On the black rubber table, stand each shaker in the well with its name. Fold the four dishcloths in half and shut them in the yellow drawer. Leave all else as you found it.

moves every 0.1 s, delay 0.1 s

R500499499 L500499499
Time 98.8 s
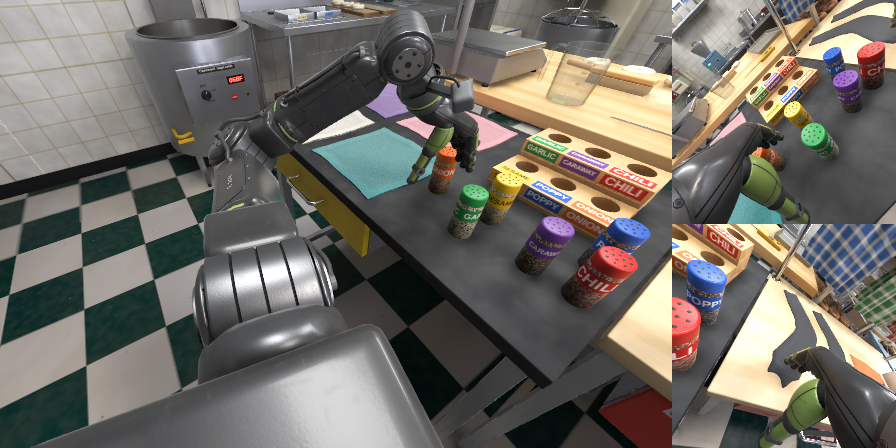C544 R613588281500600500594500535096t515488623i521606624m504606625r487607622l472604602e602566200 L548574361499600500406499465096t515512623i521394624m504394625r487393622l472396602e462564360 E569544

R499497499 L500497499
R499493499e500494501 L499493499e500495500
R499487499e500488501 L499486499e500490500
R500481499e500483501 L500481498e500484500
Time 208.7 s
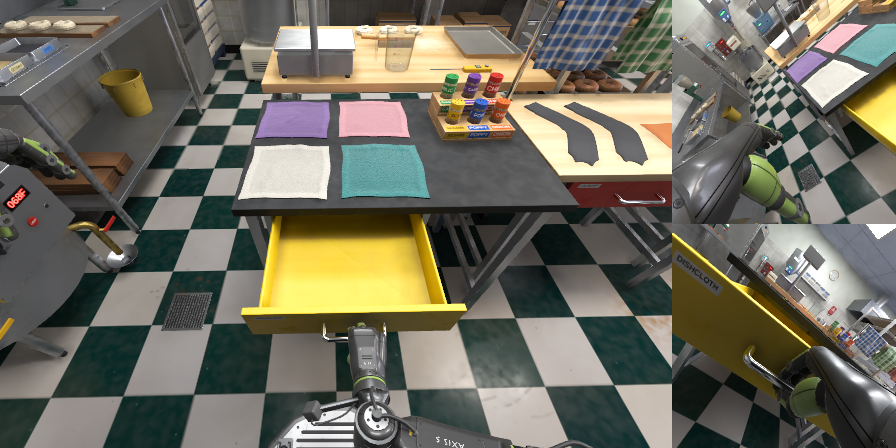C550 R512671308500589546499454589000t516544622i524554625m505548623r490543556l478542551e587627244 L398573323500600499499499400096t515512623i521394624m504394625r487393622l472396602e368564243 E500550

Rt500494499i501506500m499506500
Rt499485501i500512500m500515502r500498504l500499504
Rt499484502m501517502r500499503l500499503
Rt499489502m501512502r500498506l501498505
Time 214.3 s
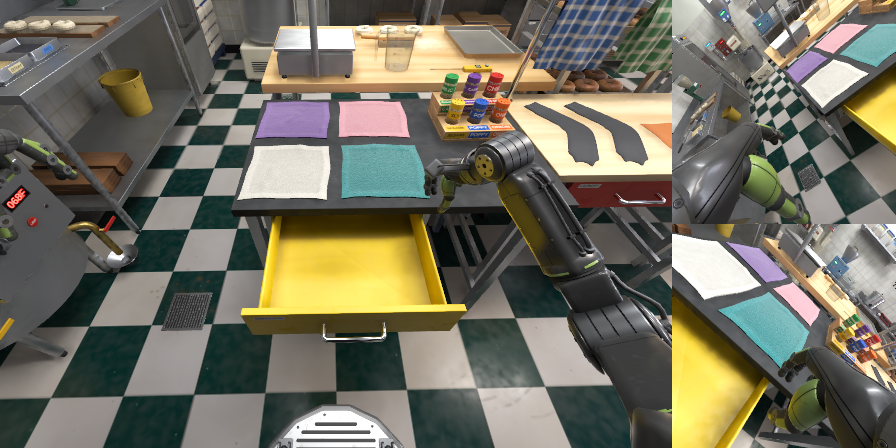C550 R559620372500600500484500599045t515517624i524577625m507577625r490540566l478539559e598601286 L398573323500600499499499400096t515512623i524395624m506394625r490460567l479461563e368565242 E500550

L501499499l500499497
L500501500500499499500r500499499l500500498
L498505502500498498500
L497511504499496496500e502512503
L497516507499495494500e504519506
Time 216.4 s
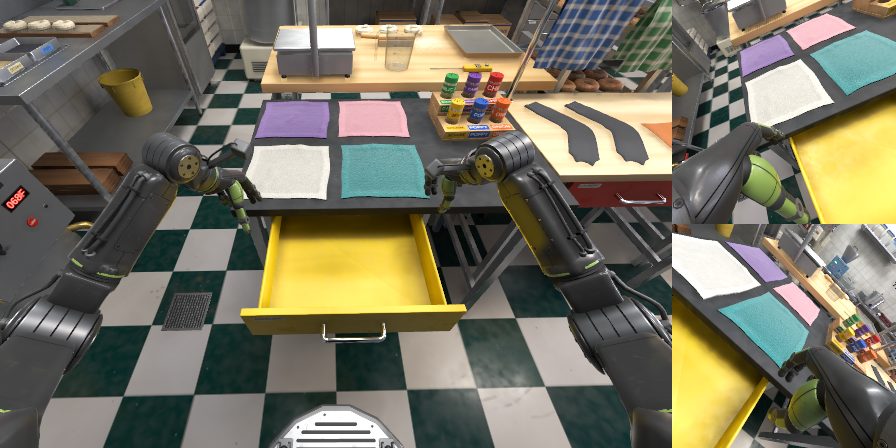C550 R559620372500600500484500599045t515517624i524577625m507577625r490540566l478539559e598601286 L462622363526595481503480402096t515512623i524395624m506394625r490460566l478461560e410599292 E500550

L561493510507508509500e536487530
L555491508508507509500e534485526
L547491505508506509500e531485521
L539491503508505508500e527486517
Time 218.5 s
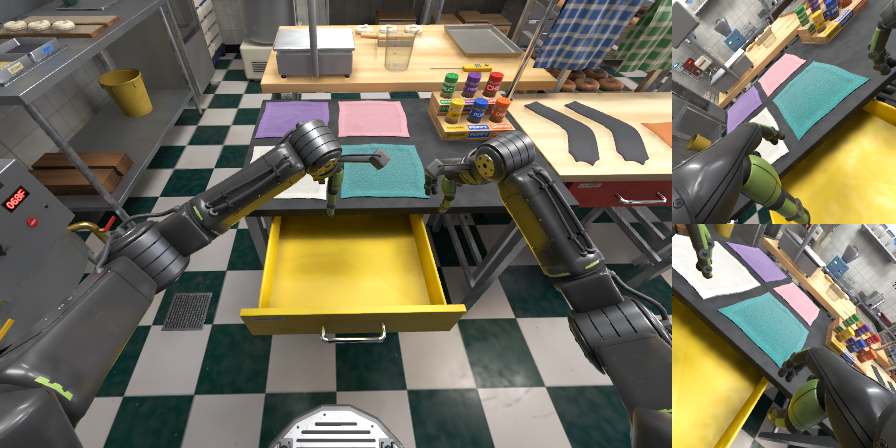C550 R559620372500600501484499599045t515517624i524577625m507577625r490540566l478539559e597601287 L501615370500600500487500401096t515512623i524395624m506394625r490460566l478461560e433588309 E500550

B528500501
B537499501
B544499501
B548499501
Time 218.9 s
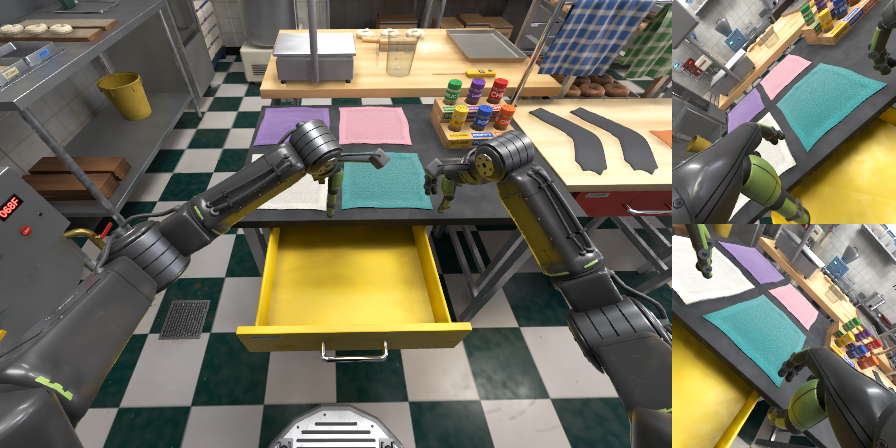C550 R559620372500600500484500599045t515517624i524577625m507577625r490540566l478539559e597601284 L501616370500600500487500401096t515512623i524395624m506394625r490460566l478461560e433588306 E500550

B550500501
B549500501
B547500501
B541499501
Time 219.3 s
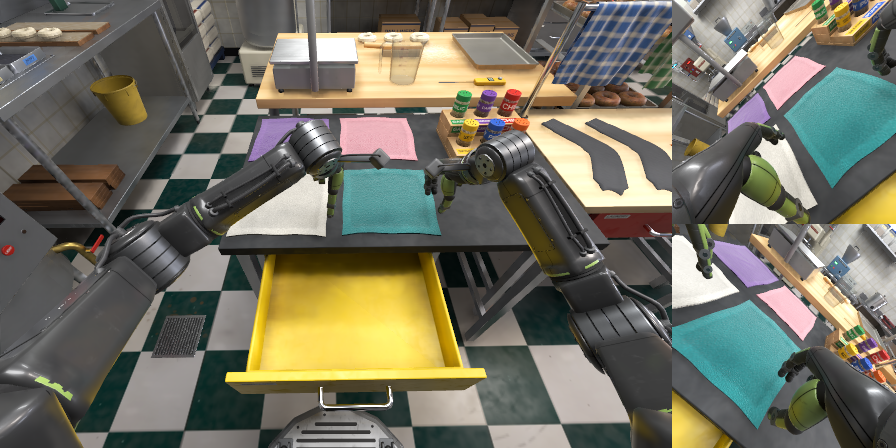C550 R559620371500600500484500599045t515517624i524577625m507577625r490540566l478539559e598601285 L501616370500600500487500401096t515512623i524395624m506394625r490460566l478461560e433588308 E500550

B534499501
B524500501
B514500500
hold
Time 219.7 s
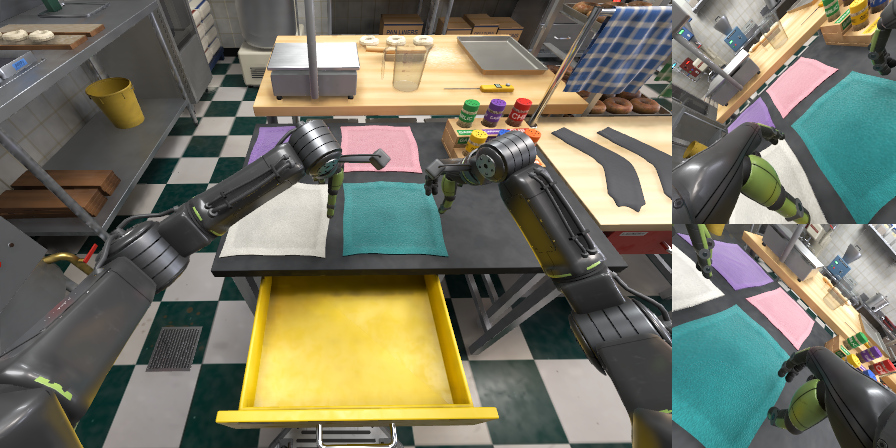C550 R559620370500600500484500599045t515517624i524577625m507577625r490540566l478539559e598601284 L501616369500600499487499401096t515512623i524395624m506394625r490460566l478461560e432588307 E500550

hold
hold
hold
hold
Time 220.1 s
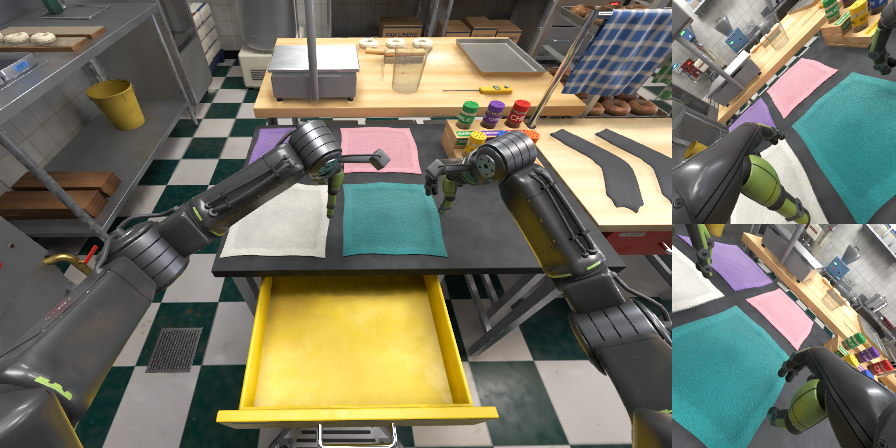C550 R559620372500600501484499599045t515517624i524577625m507577625r490540566l478539559e598601287 L501616370500600500487500401096t515512623i524395624m506394625r490460566l478461560e433588309 E500550

L499500501
hold
hold
hold
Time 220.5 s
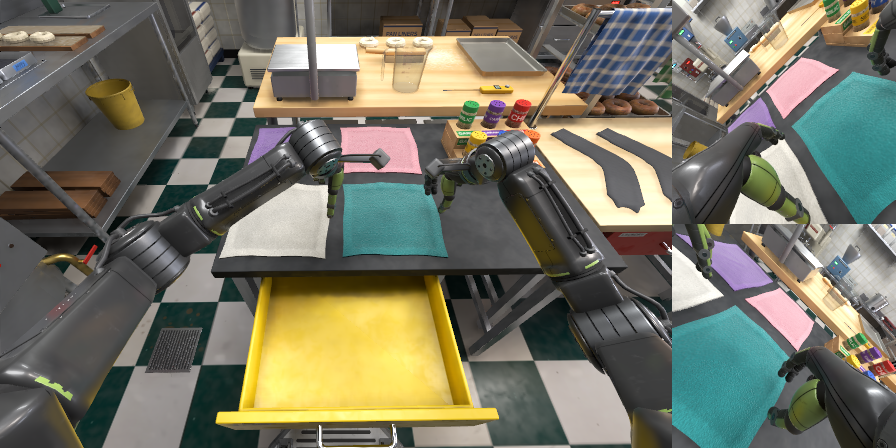C550 R559620372500600500484500599045t515517624i524577625m507577625r490540566l478539559e597601286 L501616370500600500487500401096t515512623i524395624m506394625r490460566l478461560e433588308 E500550

hold
R500501501 L502502501t500491501i500512501m500509500
R500503503 L505505503t500488501i500515501m500512500
R500504503500501500500 L507507503t500486501i500513500m500512500
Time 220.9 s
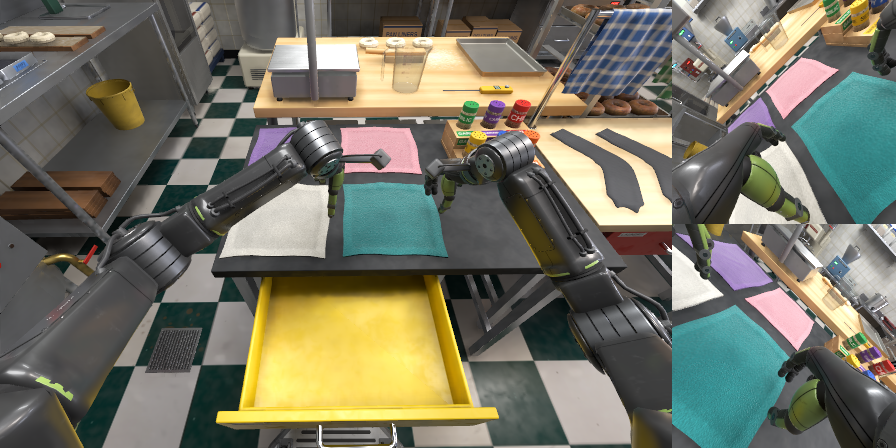C550 R559621372500600500484500599045t515517624i524577625m507577625r490540566l478539559e597601286 L502617370500600500487500401085t515504624i524406626m506402625r490460566l478461560e434588309 E500550

R501505504 L507507504t500488500i500511500m500512500
R501506504 L508508504t500488500i500512500m500512500
R501506504 L509509504t500488500i500511500m500512500
R501506504500501500500 L509509504t500490500i500505500m500510500
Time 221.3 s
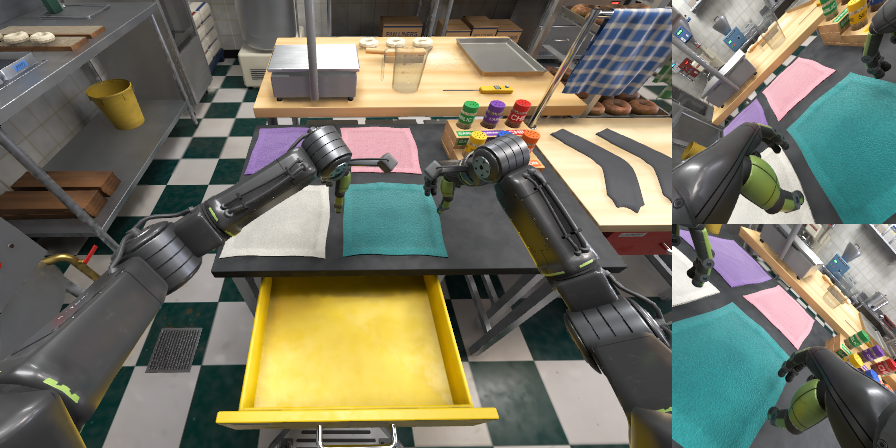C550 R560624375500600500485500599045t515517624i524577625m507577625r490540566l478539559e596602286 L506621373500600499487499401055t515489624i524420625m506417625r490460566l478461560e438589309 E500550

R501506504 L509508505501499500500t500497500i500503500m500505500
R501506504500501499500 L508508505t500497500m500503500
R501506505 L508509504t500496499i500504499m500503499
R501506505500501500500 L508509504t500499500i500501500m500501500
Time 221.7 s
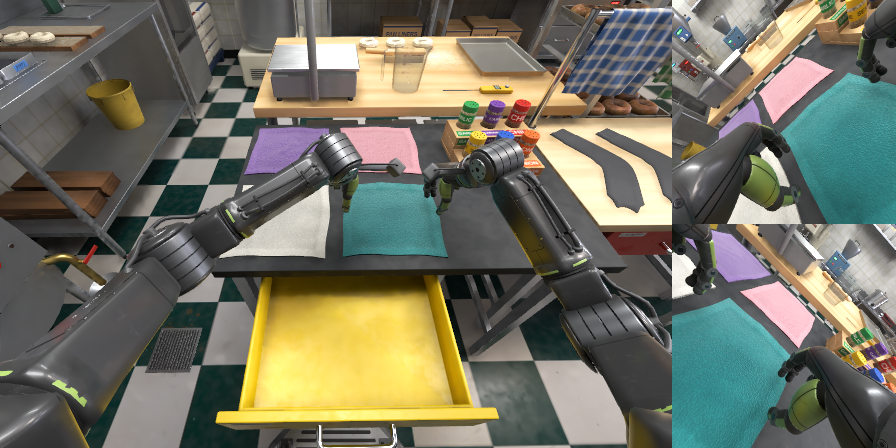C550 R561627377500600500486500599045t515517624i524577625m507577625r490540566l478539559e595602287 L510625375500600500488500401045t515483624i524424625m506423625r490460566l478461560e443589309 E500550

R501506504 L508509504i500499500
R501507502 L506510503
R500508501 L504511501
R500509500 L501511500
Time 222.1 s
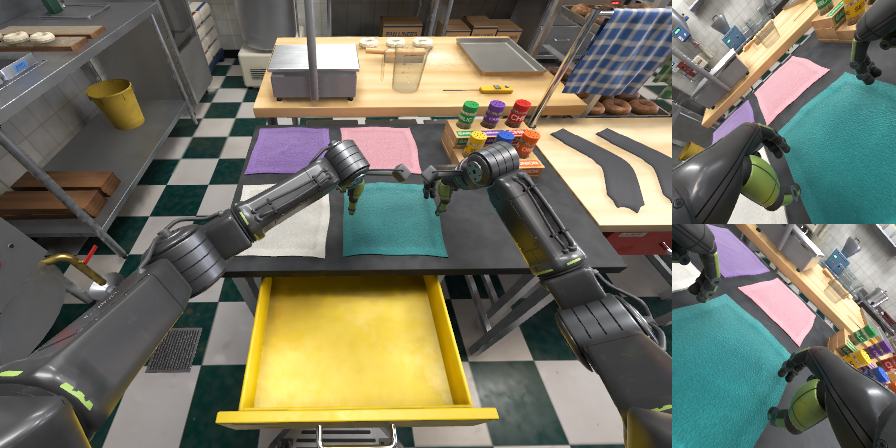C550 R561631379500600500487500599045t515517624i524577625m507577625r490540566l478539559e594603287 L514630377500600500488500401046t515484624i524423625m506423625r490460566l478461560e447590308 E500550

R499509499 L499511500
R499508499 L499510499
R499506499 L499509499
R499505499 L499508499
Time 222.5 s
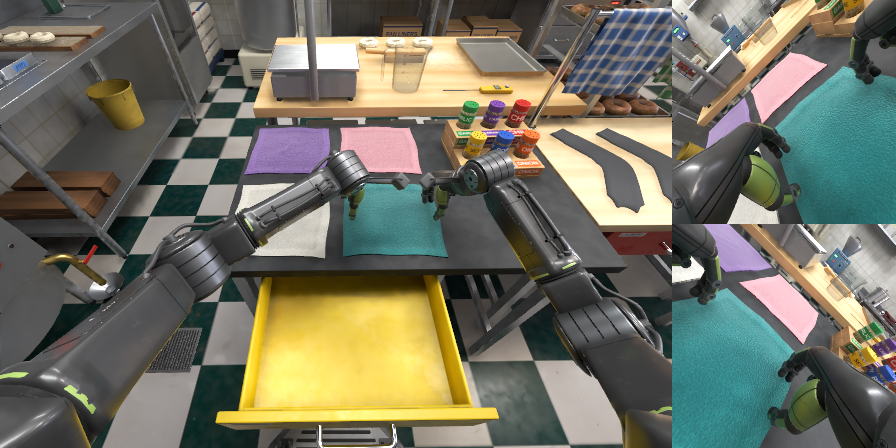C550 R562635379500600500487500599045t515517624i524577625m507577625r490540566l478539559e594604286 L514635377500600500488500401046t515484624i524423625m506423625r490460566l478461560e447592307 E500550

R499504499 L499506499
R499502499
hold
L499499499
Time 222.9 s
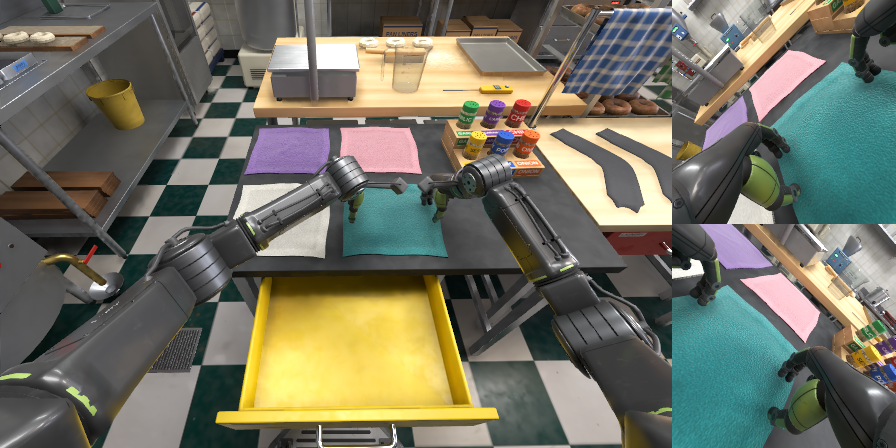C550 R561636379500600500487500599045t515517624i524577625m507577625r490540566l478539559e593604286 L514637377500600500488500401046t515484624i524423625m506423625r490460566l478461560e448593307 E500550

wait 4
R498498500
hold
R498498499
hold
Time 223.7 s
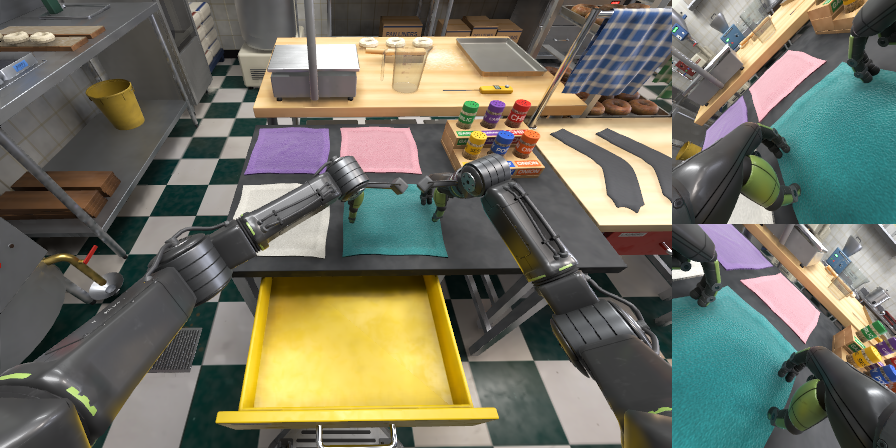C550 R561636379500600500487500599045t515517624i524577625m507577625r490540566l478539559e593604286 L514637377500600500488500401046t515484624i524423625m506423625r490460566l478461560e448593307 E500550

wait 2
R500501499 L499501499
R500502499 L499502499
R499502499 L499502499
R499502499 L499502499
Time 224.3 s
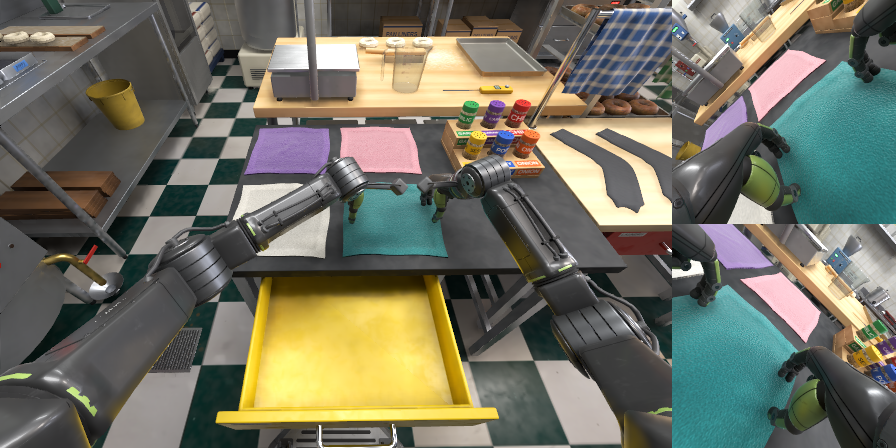C550 R561637379500600500487500599045t515517624i524577625m507577625r490540566l478539559e593605286 L514638377500600500488500401046t515484624i524423625m506423625r490460566l478461560e448593307 E500550

R499502499 L499503499
R499502499 L499503498
R498501499 L499502498
R499502499 L499502499
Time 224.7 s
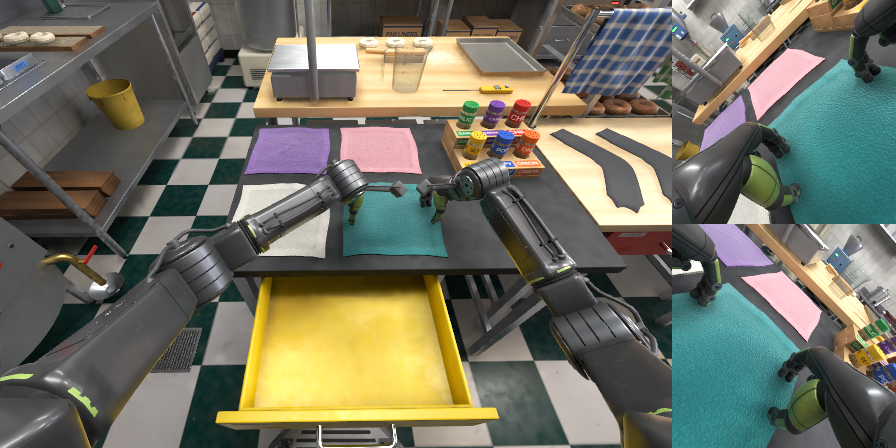C550 R561639379500600499487500599045t515517624i524577625m507577625r490540566l478539559e593605285 L514639377500600500488500401046t515484624i524423625m506423625r490460566l478461560e448594306 E500550

R499502499 L499502499
R499502499 L499502499
R499502499 L499503499
R499502499 Lt500499500m501500500
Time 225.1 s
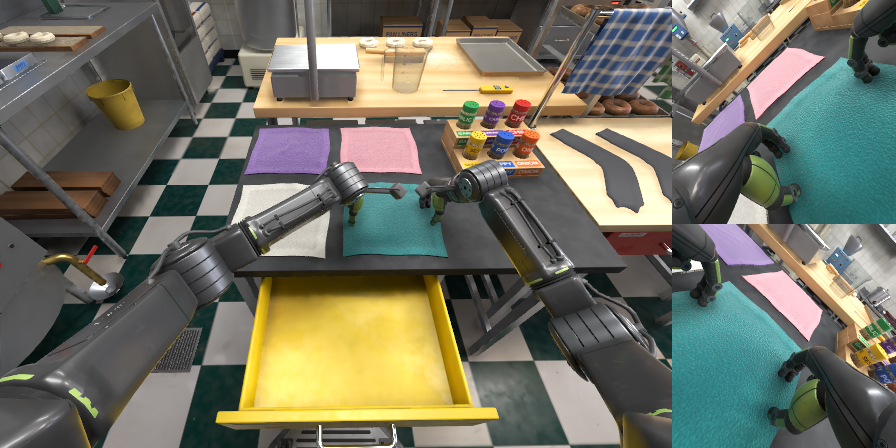C550 R561640379500600500487500599045t515517624i523576625m507577625r490540566l478539559e593605285 L514640377500600500488500401046t515484624i524423625m506423625r490460566l478461560e448594306 E500550

R499503499
Rt501499500
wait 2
Rt501505500i500498500m500498500 Lt500495500i500502500m500502500
Rt501513498i500494499m500495499r500500498l501501498 L499503499t501485498i499506500m500506499r500500498l501500498
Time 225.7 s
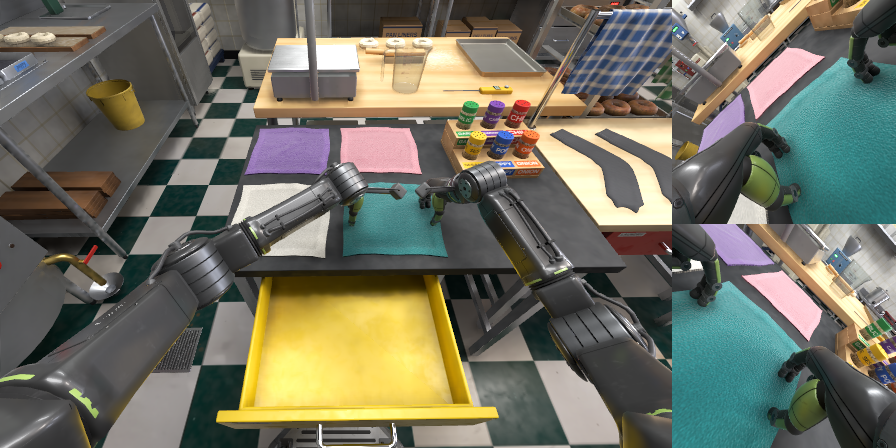C550 R561640380500600500487500599044t515518624i523576625m506576625r490540566l478539559e593606286 L514641378500600500488500401045t515483625i524423625m506424625r490460566l478461559e449594307 E500550

Rt502521496i499490499m500491498r500500497 Lt502476495i499511498m500511497r500500497
Rt502520496i499490499m500490498r500500497l501500497 Lt502476494i499512498m500512497l501499497
R500503498t502518495i499488498m499489498r500500497l500500498 Lt502480494i499513497m499511497r500500497
Rt500507498m499494499r500500497l500500498 Lt500494499i499509499m500505500r500500497l501500498
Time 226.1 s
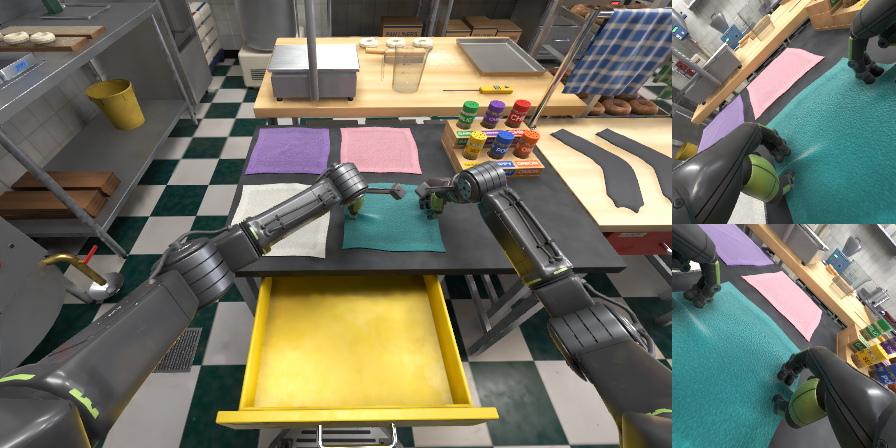C550 R561640380499600501487499599011t517541620i523569625m506565623r490540562l479540556e592606285 L514641377501600501488501401008t517457619i523432624m506437622r490460562l479460556e449594306 E500550

Rt500501501m500496500r500500497l500500498 Lt499500501r500500497l500500498
Rt498483505i501502501m501506503r500500502l500500502 L498502497t499505503i500505500r500500497l500500498
R500503496m501507503 Lt499506503m500500501l500500498
R499499499500500500500t499487503i501504502m500507503r500500503 L499499499500500500500r500499497l500499498
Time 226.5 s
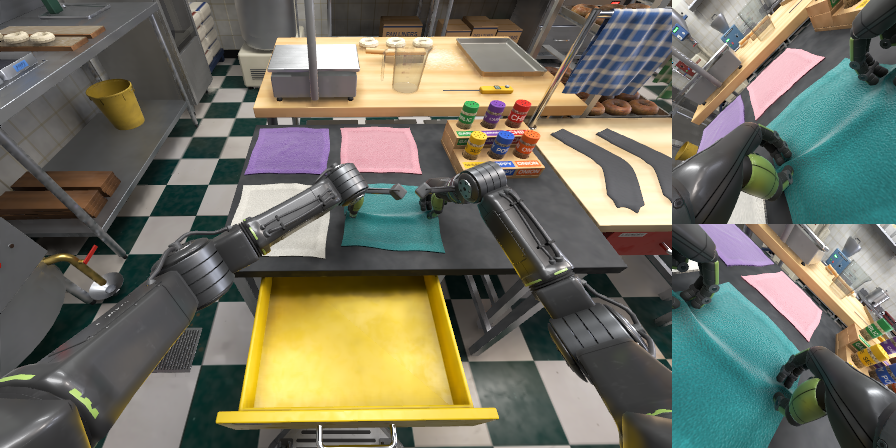C550 R561640379500600501487499599021t515531623i523568625m506567624r490540563l479540557e593606285 L514641378501600501488501401011t516461621i524433625m506437623r490460559l479460554e448594306 E500550

Rt499491501m500506502r500500502l500500502 Lm500501501l500499498
Rt500492501m500505501r500500502 Li500505500
Rt500494501m500505501 Lt500500501m500501500r499499499l500499499
Rl500500501 Lt500499500m500502500l500499499
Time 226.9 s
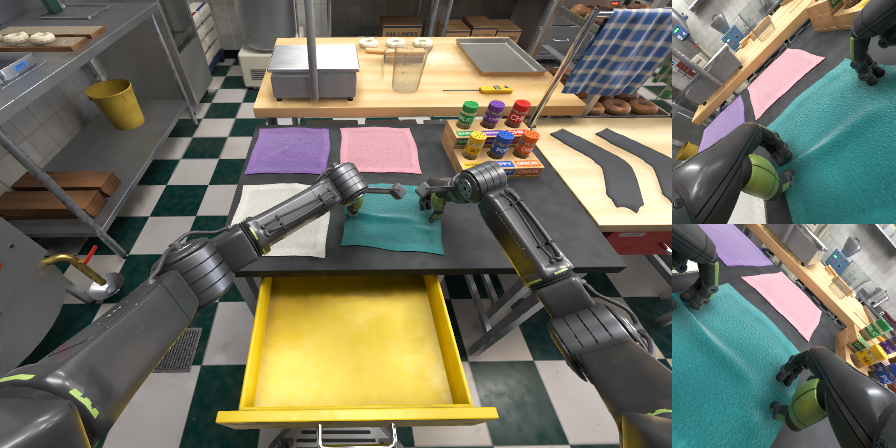C550 R561640380499600501487499599031t515523624i524568626m506570625r490540565l478539559e593606285 L514641378501600501488501401011t516463623i524436625m506438624r490459557l478459552e448594306 E500550

Ri500503500 Lt500501500m500501500r499498499
Rm500503501 Lt500502501m500501501r500499501l500500501
Rt500498500m500502501
R499501499 L499501498t499503501i500502500m500499501r500502503
R499502499t500499500i501502500 L499502498t499505501i500501500m500498500r500501503l501502505
L499503498t499507501i500499500m500497501r500502507l501503505
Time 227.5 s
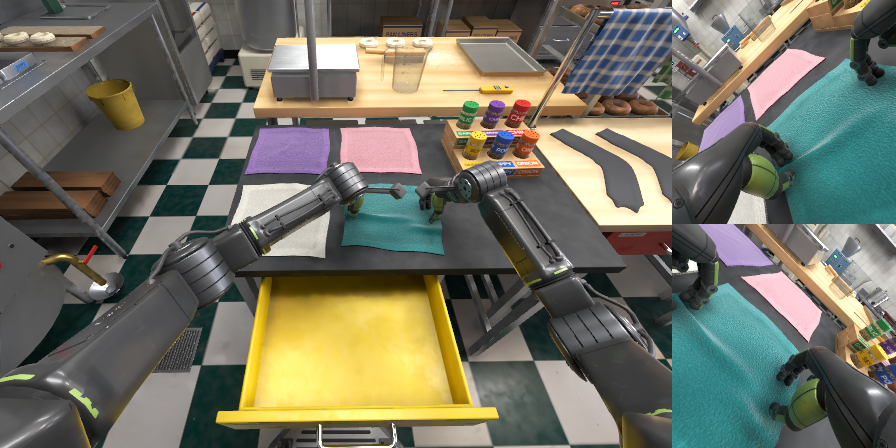C550 R561640380499600501487499599032t515523624i524569626m506570626r490540566l478539559e592606285 L514641378501600501488501401012t516464623i524436626m506439625r490459559l478459553e448594306 E500550

R499503499t500501500i501500500m501500500 Lt499504501i500502500m500499501l501502505
Rt501514497i499493499m500493498r500501499l501500499 Li500503500r500501505l500500503
R499503499t502527491i498487496m499487495r500500497l501500497 L499504499t500499500r500500502
Rt504536486i497482494m499483493 Lt500494498i499505498m500503499r500499499l500499499
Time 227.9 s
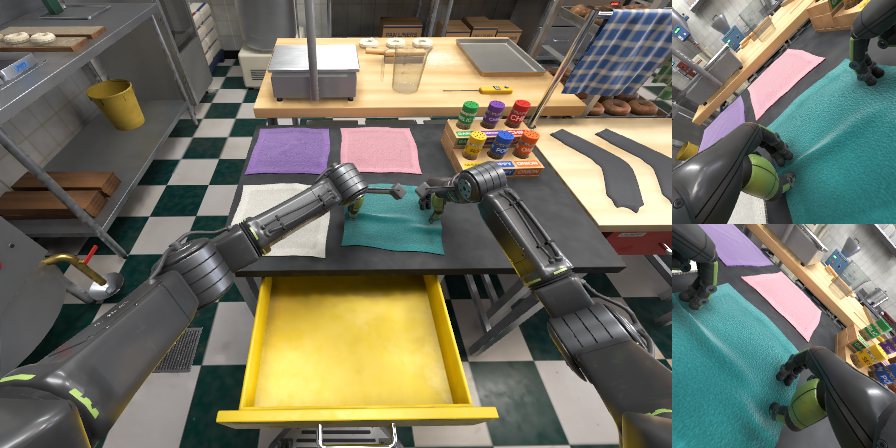C550 R561640380499600501487499599024t515528624i524567625m506567625r490540565l479539559e592606286 L514641378501600502488502401014t515467624i524437626m506439625r490460566l479461559e449594307 E500550

Ri498484495m499486495r500500497l500500497 Lt501487496i499507497m500505498r500500497l501500497
R500502498t502516493r500500497 L499503497t502480493i498511496m500508496r500500497l501500497
Ri499487496m500490496l500501498 Lt503479492i498513496m499509496r500500497
R500503497t502514495i499488497m500491497r500500497l501501498 L498503498t502482492r500500497l500500498
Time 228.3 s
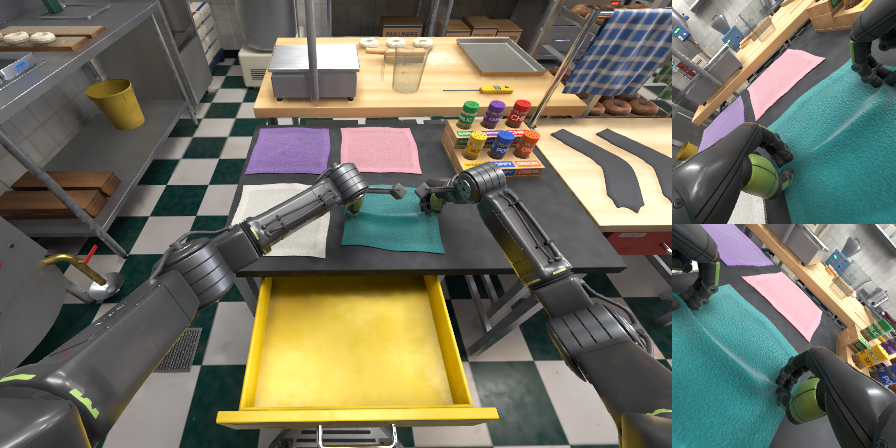C550 R561641380499600501487499599000t516544619i523560623m505559622r491540561l479540555e592606285 L515641378501600501488501401002t516459622i523441624m506442623r490460563l479461556e449595306 E500550

R500504498t501509497i499490498m500493498l501501498 Lt502484493r500500497l500500498
Rt500505499i499492498m500494499r500501497l500501498 Lt502486494i499508497r500500497l500499498
Rt500503500m500495499l500500498 L498504499t502482492i499511496m500509496r500499497l501499498
Ri499493499r499501498l500500498 Lt503478489i498513495m500511495l500499498
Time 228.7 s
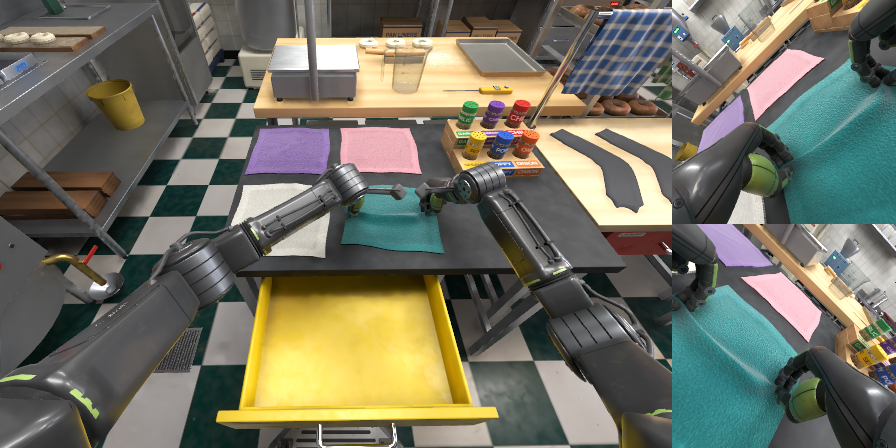C550 R561640381499600502487498599000t517543620i523560625m506558624r491541558l479541553e592606286 L515641378501600501488502401001t516458622i523441624m505443623r490460559l479460554e449595307 E500550

Rt500507498i499491498m500494498r499501499l500501499 Lt503475487i498514494m500513494r500499498l500499498
Rt501518492i498486495m499488495r499502500l500501500 Lt503473486i498516494m500514494
Rt502523488i497483493m499486493r500502500 Lt504473485m499514493r500499499l500499499
R499504497t503526487i497482493m499485492r500501499 Lt503472485
Rt503526486i497482492m499485492l500500499 Lt503471485i497516494m499515493r499499499
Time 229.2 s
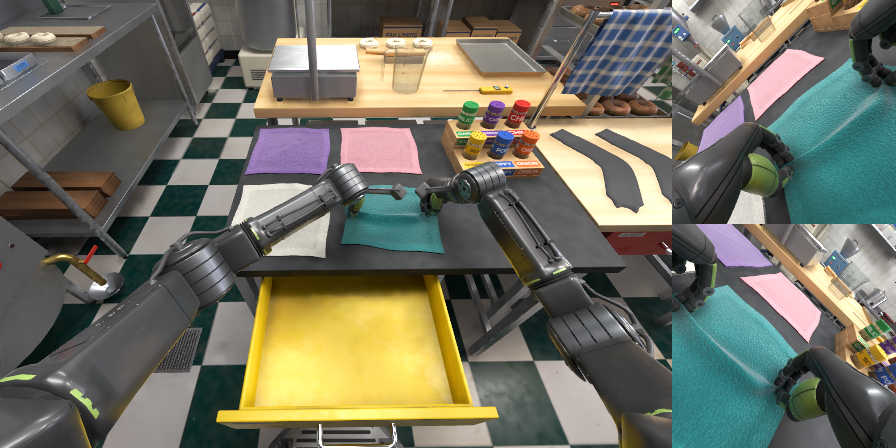C550 R561640381499600502487498599000t517543621i523558625m506556624r490543557l478542552e592606286 L515641378501600501488502401000t517458622i524443624m505444623r490458557l478458551e449595307 E500550

Rt503527486i497481492m499484492 L498503499r499499499
Rt503527485 Li496516493
Ri496481492 Lt502470484i495517493m498515492
Rt503528485i495481492m500484491r500501500
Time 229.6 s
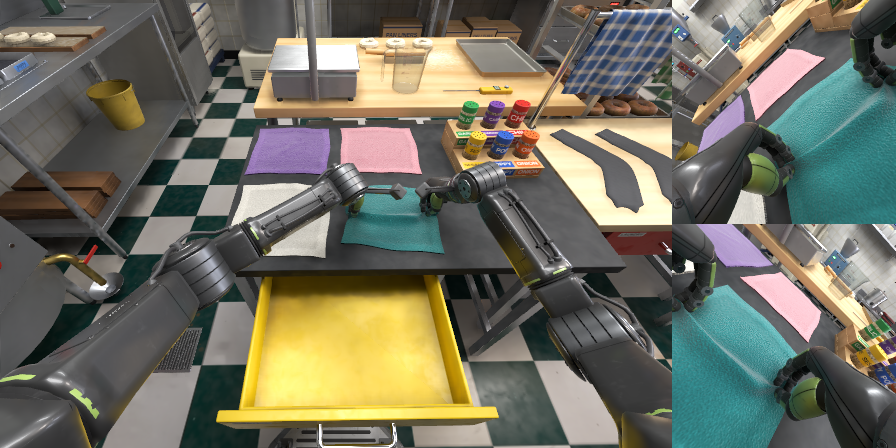C550 R561640381499600502487498599000t517543622i525558625m506556624r490543556l478542551e592606286 L514641378501600501488502401000t519458622i524443625m508445624r490458556l478458551e449595307 E500550

hold
L496504499i499518492
Ri495480492 Li499518492
Rm504486493
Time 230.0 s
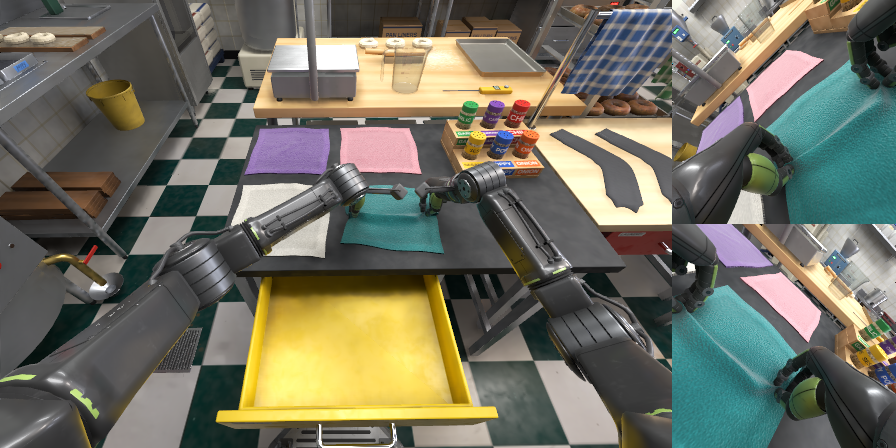C550 R561640381499600502487498599000t517543622i524558625m501554624r490543556l478542551e592606286 L514641378501600501488502401000t519457622i524443625m507447623r490458556l478458551e449595307 E500550

Lt500469483
Ri499479491m503487492
Rt504529484m500486492
hold
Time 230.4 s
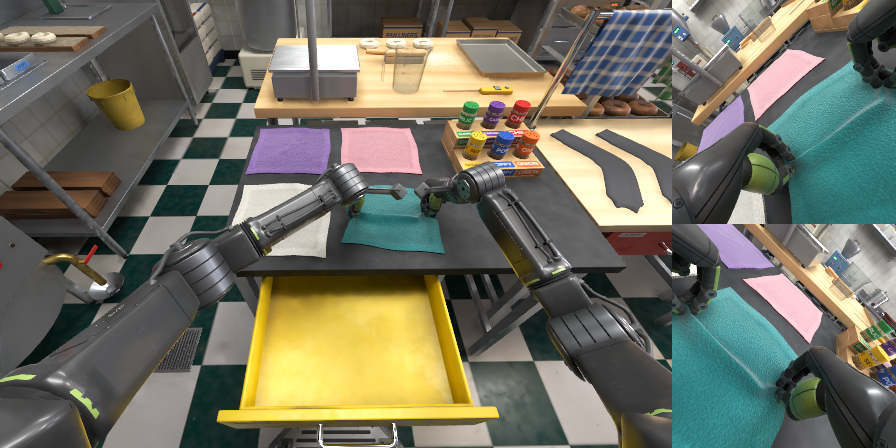C550 R560640380499600502487498599000t516543622i518558626m505553624r490543556l478542551e592606286 L515641378501600501488502401000t520457622i525443625m506448623r490458556l478458551e449595307 E500550

Lm499512493
Rt502530484i501478491m497485491
hold
R502505498 Lm502507496
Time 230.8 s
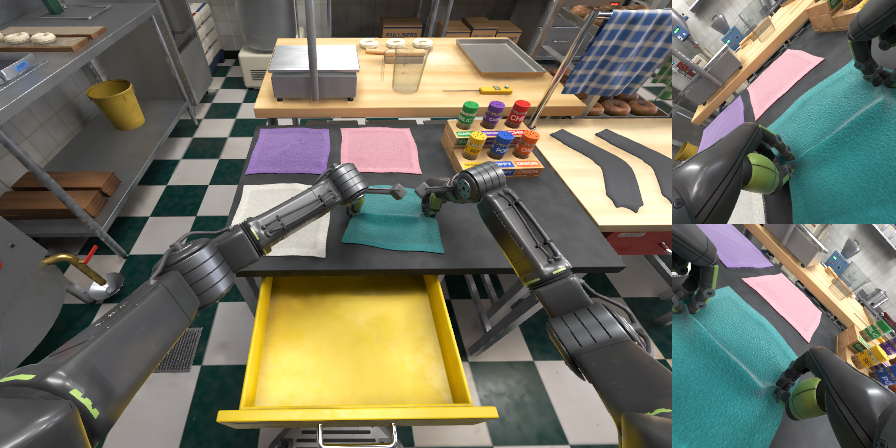C550 R560640381499600502487498599000t517543622i518559626m506553624r490543556l478542551e592606286 L515641378501600501488502401000t519456622i525443625m503453620r490458556l478458551e449595307 E500550

hold
Rt503525487i503480492m500489493r500499501l500500501 Lt500475487i496516493m502505497r500500501l500501501
Rt500510496i504489496m500497497r500500503l500499503 Lt498491496i497507498m502498501r500501502l500500503
Rt498495501i504498498m500505500r500498508l500499505 Lt496506501i499499500m502490504r500502506l501502507
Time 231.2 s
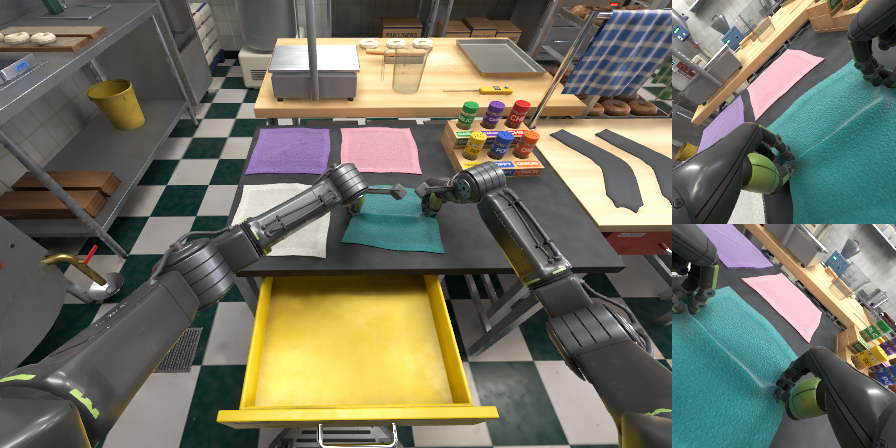C550 R561640381499600502487498599000t519542622i522558626m508554625r490543557l478542552e592606286 L515641378501600501488502401000t519456622i524442625m504452621r490458557l478459552e449595307 E500550

Rt496491502i501502499m499507501r500498505l501498507 Lt496511502i499497500m501487504l501501504
Rt495489502i502502499m500507501r500499503 Lt495512502m502486504l500501502
Rt496489502i502503500m500507501r500500502l501499503 Lt496512502i500496501m503489503r500500502l500500502
Rt496487502i502505501m500509502 L497503499t496514502i500492501m503489502r500500502
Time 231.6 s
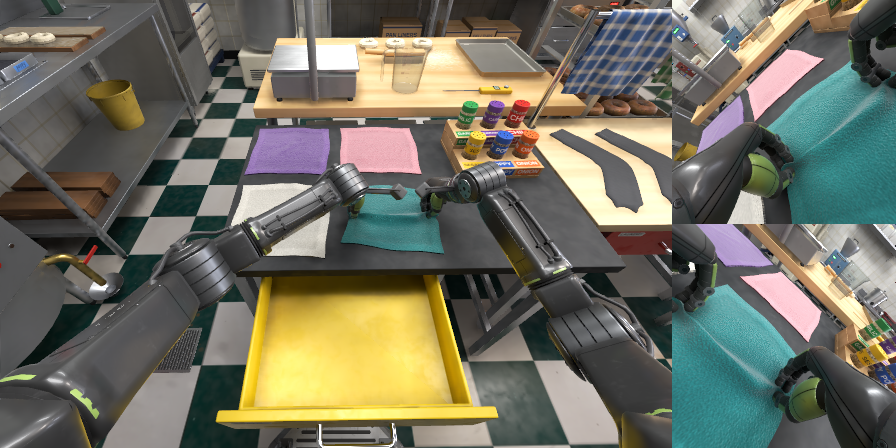C550 R561640381499600501487498599007t516537623i524560624m506559624r490541563l479539559e592606286 L515641378501600501488501401006t516463623i523442624m506440624r490460562l478460557e449595307 E500550

R499503497t496487502i501506501m500509502r500500502l500500501 Lt496515502i501491501m502490502r500500502
Rt497486502m500509502 L497502499t497514502i501491501m501491502r500500502
R499502498t498486502i500508501m500509502r500499501 Lt498515502i501490502m501490502r500500502l501501501
Rt498486501i500509501m500509502r500499501 Lt499514502i500491502
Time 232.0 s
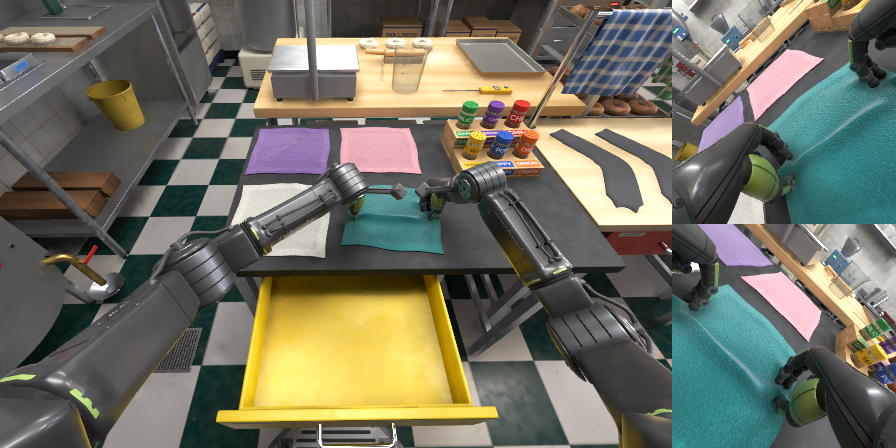C550 R561640380499600501487499599020t514529624i524563625m506565625r490541565l478539560e592606286 L515641378501600501488501401023t514471624i524435625m508433625r490460565l478460559e449594307 E500550

Rt499486501i500509501m500509502 Lt499514501i500491501m500492501
Rt500486500i500509500m500510501 L497502499t500514500i500491500m499492501
R499502499t501487500i500509500m500511501 Li500491500
Rt501486500i500510500m500512501 Lt501513500i500491500m499492501
